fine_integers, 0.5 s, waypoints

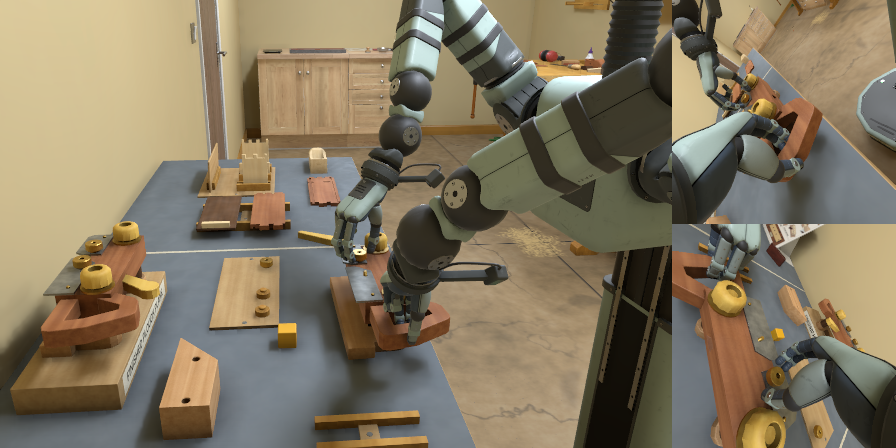R 432 -83 964, -1 0 -100, 90 43 -1, 35, tips 12 15 105, 20 63 105, 6 63 105, -8 34 55. L 420 117 936, 0 1 -100, 9 100 1, 18, tips 13 -24 104, 20 -56 105, 6 -53 105, -8 -36 47. Base. Camera 675 746 1357, -22 -90 -37, -97 24 0
43165,-8348,96432,-16685,-26569,55,3499,1197,1520,10460,2008,6275,10523,561,6284,10514,-846,3367,5513,41971,11683,93602,1378,31382,122,1830,1286,-2358,10445,1996,-5626,10532,567,-5270,10537,-840,-3635,4657,0,0,0

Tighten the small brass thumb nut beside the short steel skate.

43134,-8127,96608,-208,-31410,-24,3456,1193,1452,10412,2004,6269,10525,556,6222,10532,-848,3362,5486,41930,11661,93609,1432,31377,110,327,1335,-4647,9606,1955,-4560,10225,458,-4293,10124,-839,-3644,4660,-1,-9,-2
